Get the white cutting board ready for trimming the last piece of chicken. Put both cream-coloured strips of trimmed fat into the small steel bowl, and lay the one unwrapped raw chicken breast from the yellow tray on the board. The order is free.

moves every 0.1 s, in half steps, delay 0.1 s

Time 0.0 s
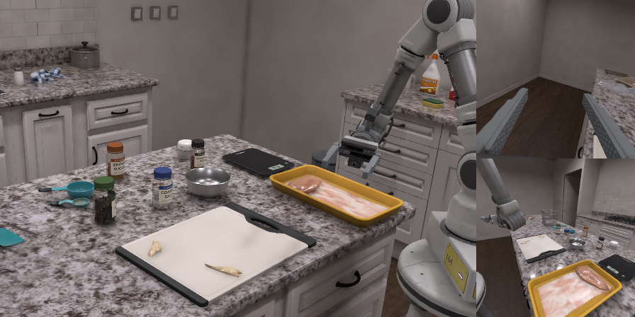C520 R563608536459507409409493541080e617526573

hold
R490506501500506496500
R476516501503512490500
R460528501506522485500
R450538500508528481494
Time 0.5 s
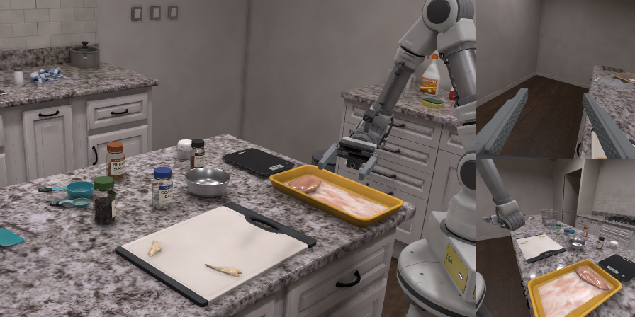C520 R560610536455510411411496545080e616526573

R443544501509532479500
R441546503509534477500
R441548503509534477500
R443548503509534477500
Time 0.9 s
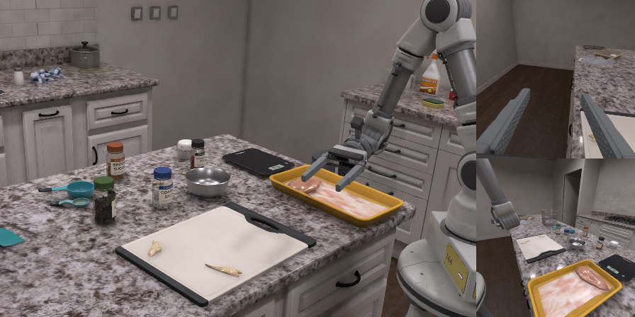C520 R549618537440521423422505563074e614525571

R445550502509534477500
R447550504509534477493
R447550504509534477500
R449550504509534477500
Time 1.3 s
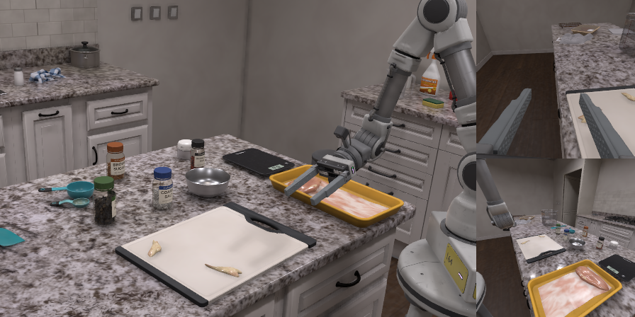C520 R537629537428537441441512580067e610525566

R449550502511534477500
R451550502511534477500
R453548503509534477500
R455548503509534479493
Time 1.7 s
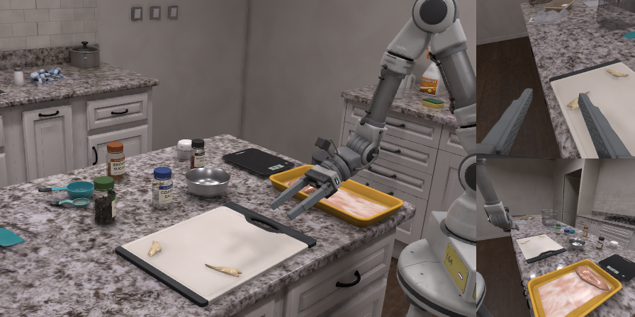C520 R529637538424549458459514590067e606525563

R458546501509536477500
R460546501509534477500
R464542502509532479500
R470540501509530479500e463508437
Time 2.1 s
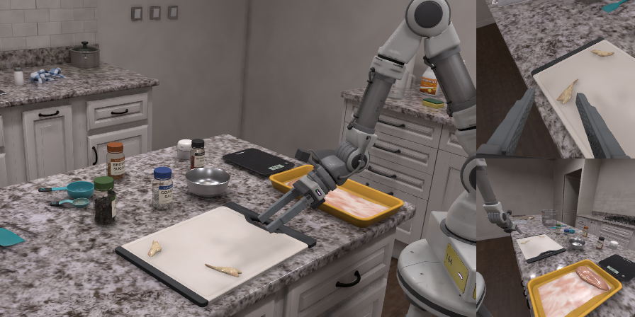C520 R521646538425562477482514597060e599526556

R474536501508528481500e464506409
R476530499506526483500e467506385
R478524499506522487500e474510380
R480520500506520487491e481514387
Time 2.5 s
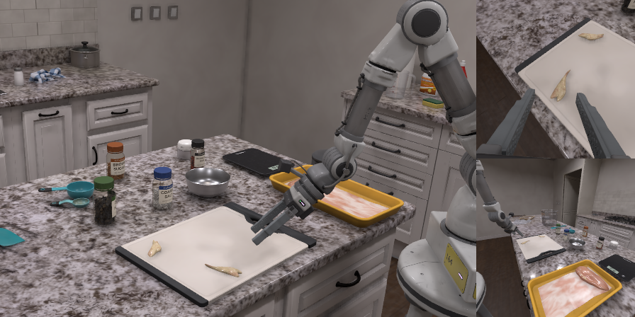C520 R515654538431573494503510599060e591528536

R478524499508524485500e483522385
R474528499508530481500e483532385
R472528497509532479500e484536397
R474526497508530481500e483536420
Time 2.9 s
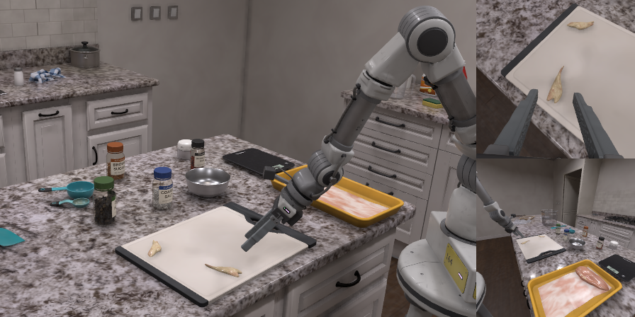C520 R511659537441580509521505598051e588533516

R482518500508522487500e488526448
Re493514473
R498502500
hold
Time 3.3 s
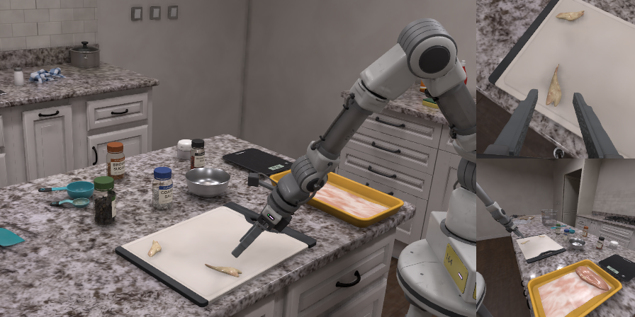C520 R508661537447583517530500595051e586537509

R500502498500500498500
R500500500
hold
hold
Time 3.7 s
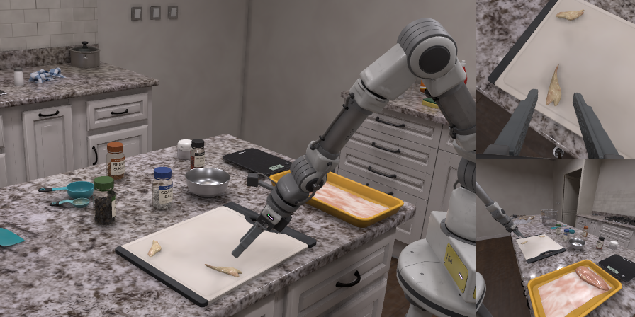C520 R508661537447583517530500595051e586537509

R494512501
R485524504e477524491
R475544509e461542487
R469554510500498502500e454552483
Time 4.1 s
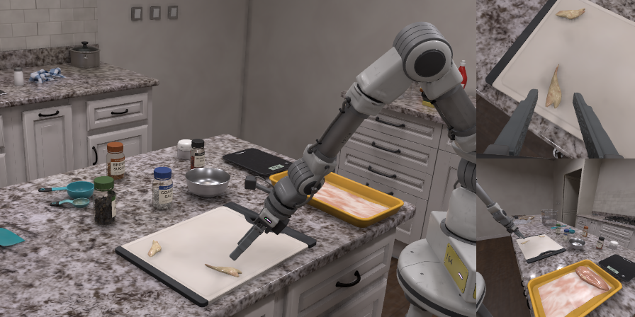C520 R506665538447583517530500595051e582540508

R475556509e456554479
R485548504e467548474
R496536500e479538473
R498526500e486528478
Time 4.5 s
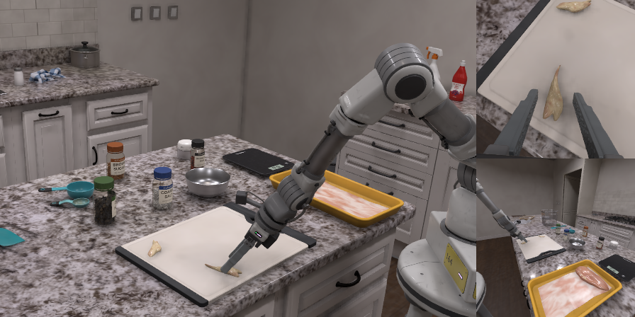C520 R502674539447583516529500596051e576550504

R500514502e493516487
R500506500e498506496
hold
R500500500500500500462
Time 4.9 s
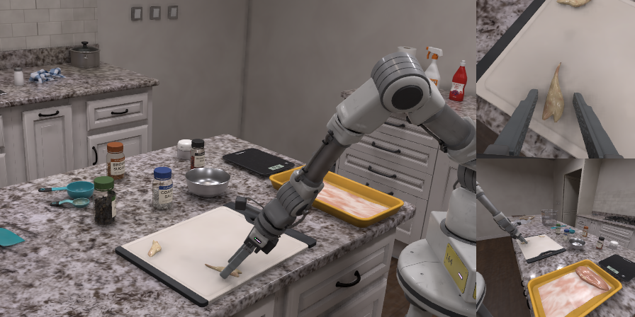C520 R502676539447583516529500596051e575552502

R500500500
hold
hold
hold
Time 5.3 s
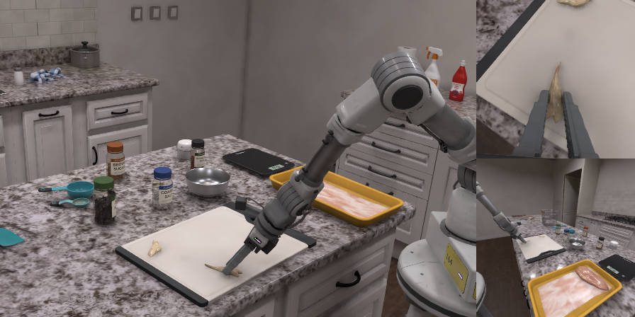C520 R502676539447583516529500596015e575552502

R500500500500500500497
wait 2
R500484500e508488501
R500466502e517474506
R498444514e526458521
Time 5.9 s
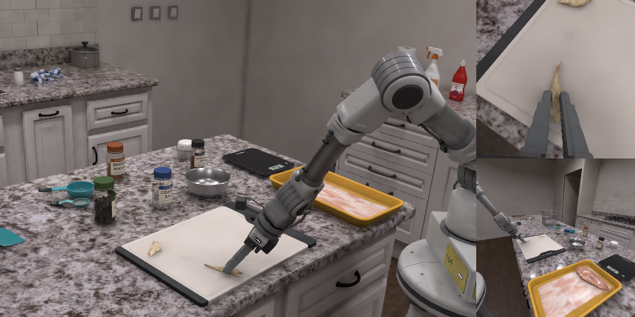C520 R502676539447583516529500596012e575551502

R497436526e527448541
R494440534e524452553
R495456528e516464550
R496478518e508480531
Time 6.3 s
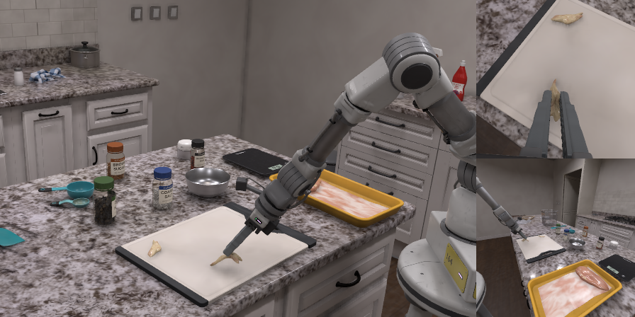C520 R502664544446583516529500596012e581541511

Re502492514
hold
hold
hold
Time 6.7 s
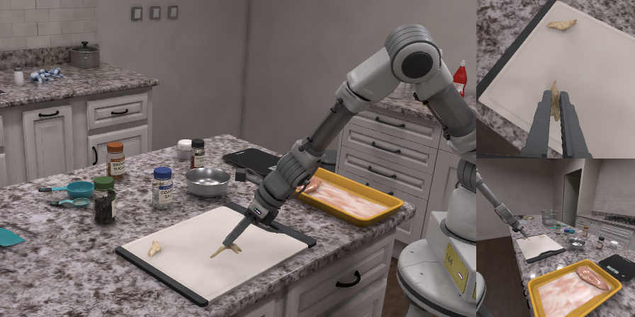C520 R501662545447583516529500596011e581540513

R500498502
R498490516500502500500
R494478536500506500500
R491464563500510500500
R488454587500512500500
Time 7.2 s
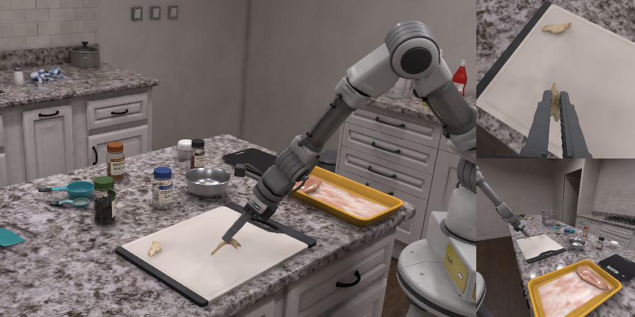C520 R500658551447583518532500595011e582537519

R486452605502514502500
R483456613502514502500
R483466615502514502500
R482474621500514502500
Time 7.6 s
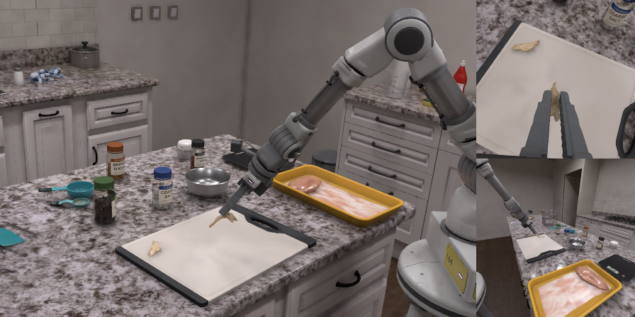C520 R498651569448582523540500592011e583534533

R484486623500514502500
R484494621502514502500
R484498621502516502500
R482498621502516502500
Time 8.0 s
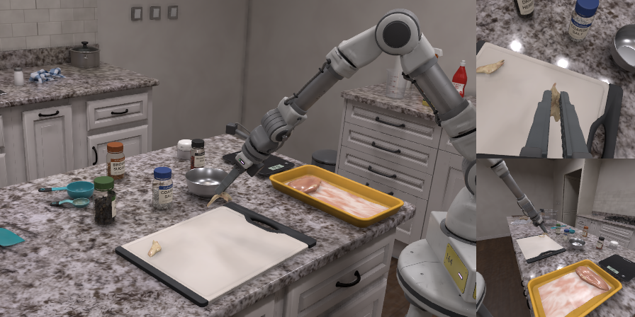C520 R494648594450581529549499587011e584537556

R482500623502516504500
R482500623502514504500
R484500621502514502500
R484498623502514502500
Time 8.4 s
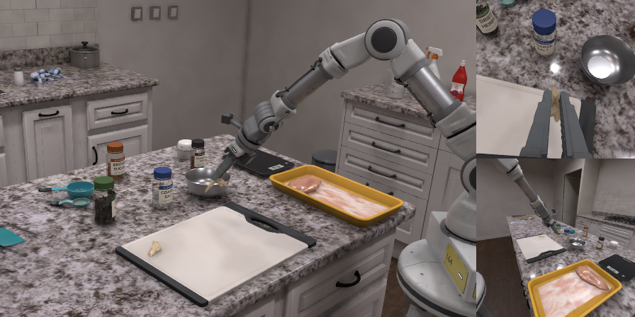C520 R491648615451580534557500582011e584541567

R482500621502514502500
R482502621502514504500
R482510617502514504500
R483522609502514502500
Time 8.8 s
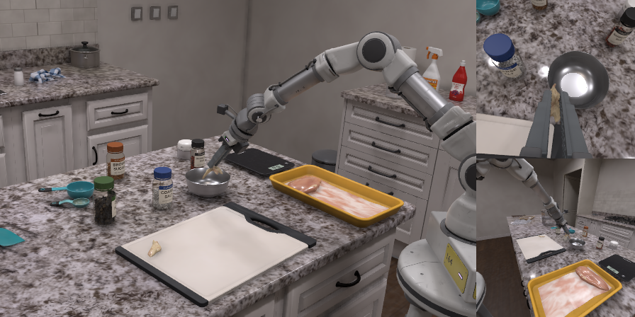C520 R488649641454579540565500576011e584554585

R484546583
R486568555
R490582531
R492582515
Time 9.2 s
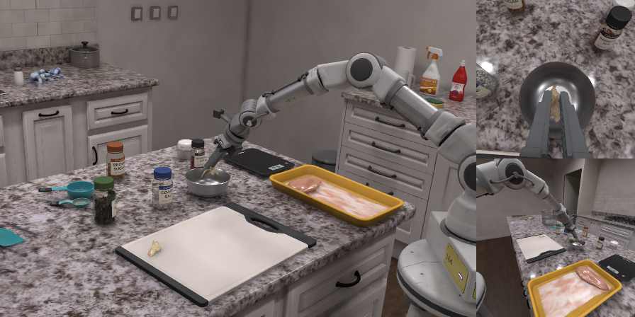C520 R485660653456579541568500573011e580568592

R493574505
R496564504
R496548502500502502500
R500536500500502500524
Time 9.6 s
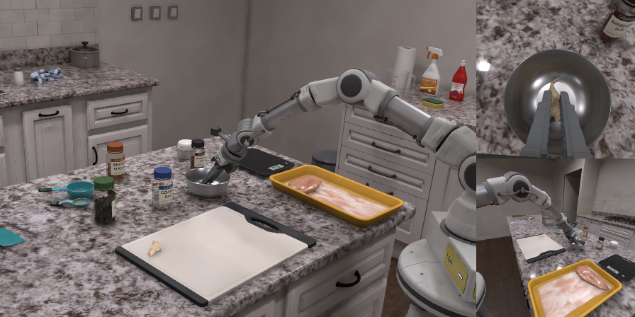C520 R484672654455579542568500573011e577575593

R498518500
R500508500
hold
hold
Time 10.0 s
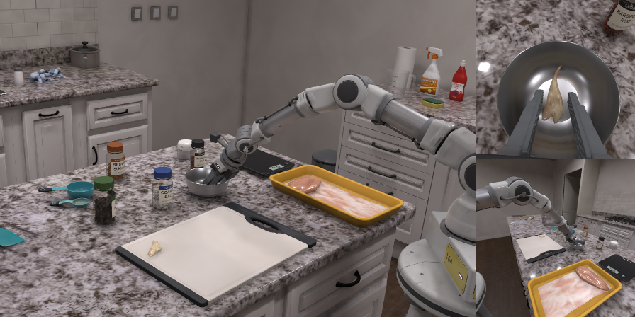C520 R484675654456579542569500573035e575579593

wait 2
R502482498
R504460496e507466491
R507428491
R508410483
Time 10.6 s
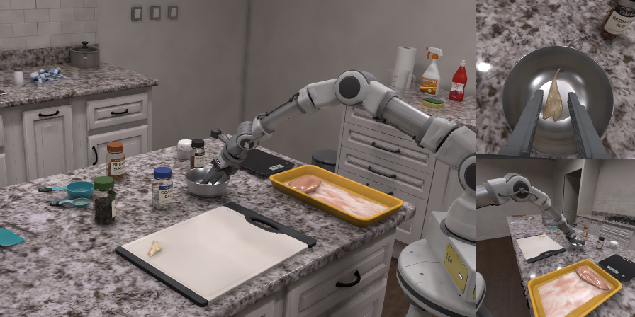C520 R485668653456579542569500573035e577573591

R501408458500502500500
R494422433500506500500
R481454407500510500500
R474482396500514500506
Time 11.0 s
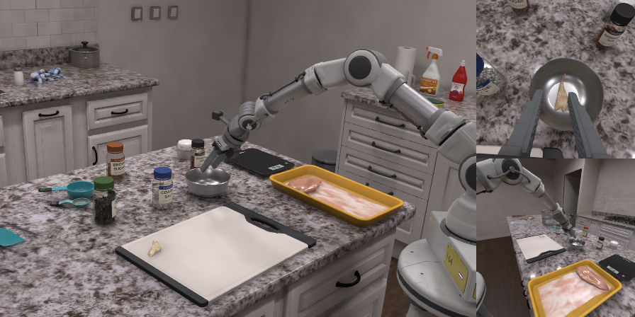C520 R484653642456579544571500570035e577559582

R471500388498516500500
R469504386500516498500
R469504388500516498500
R467506387500514498500
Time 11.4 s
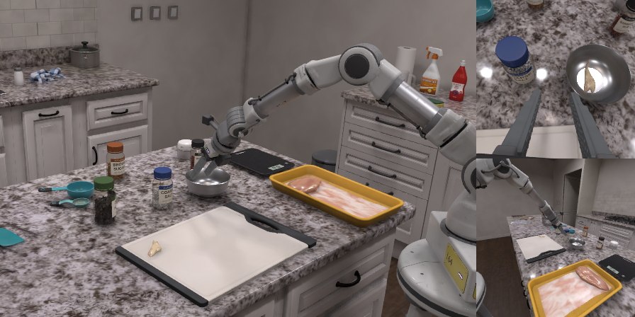C520 R478654621461579548578500563041e569557565

R469506388500514500500e467508418
R469506388500516500508e469512418
R469508386500516500500e469520422
R467508387500516500500e474524431
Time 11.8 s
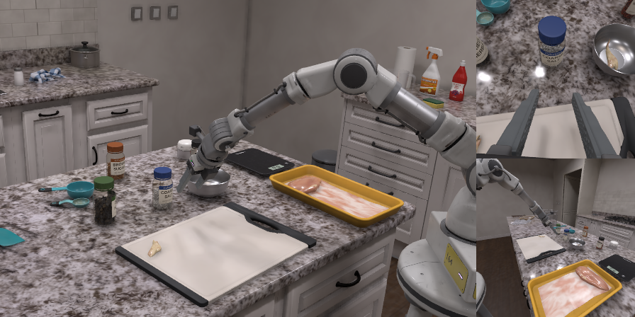C520 R472655600466579551584500555049e564559550

R469510388498516500500e473532434
R467510387498516500500
R469512388500514500500
R469516388500514498509
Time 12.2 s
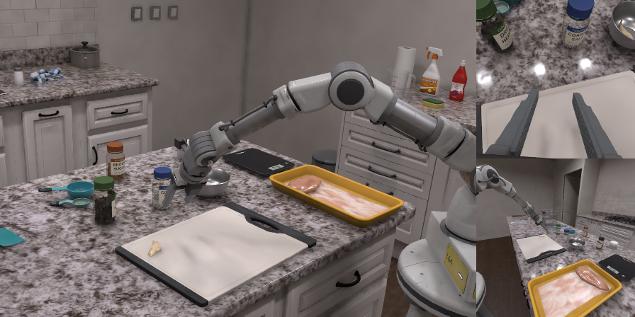C520 R466657578472580554589501546049e559565538

R471518390500514498500
R472518398500514500500
R477516419500512500500
R485510442500508500500
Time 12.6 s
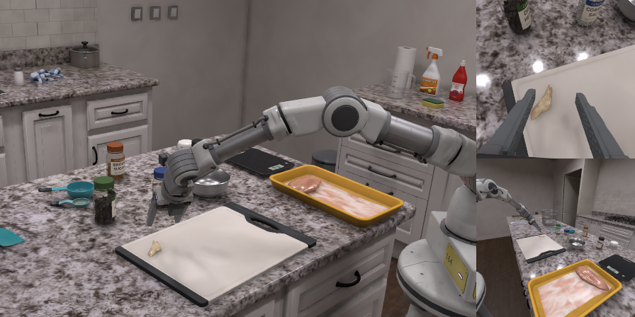C520 R461660561477580556592500539058e555574530

R491506471
hold
hold
hold
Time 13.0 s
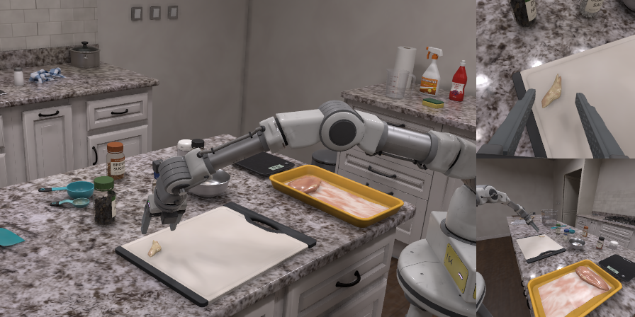C520 R460661555478580556593500536058e554581526

hold
R495512507
R492526515
R489544527500502500500
R486554531
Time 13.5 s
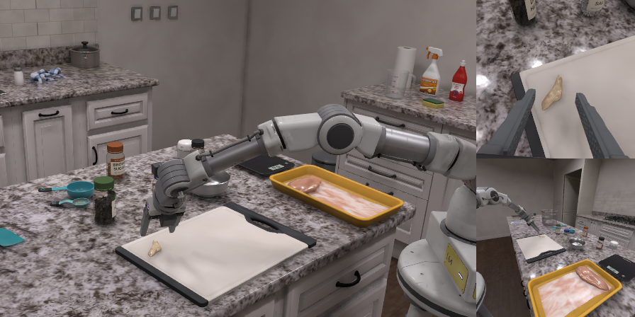C520 R459665558478580556593500536058e552585528

R489556525
R492552513
R498538504
R500528502
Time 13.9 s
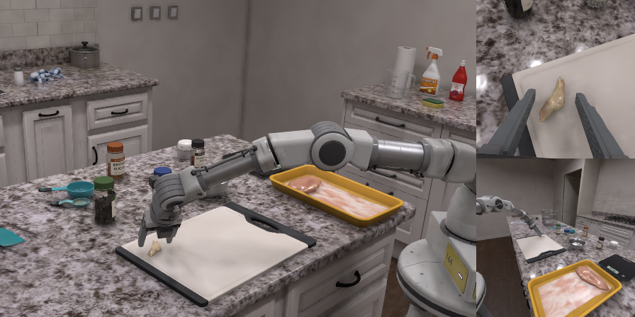C520 R457674561479580557594500535058e551593529

R500514500
hold
hold
R500502500500500500460
R500502500500500500460
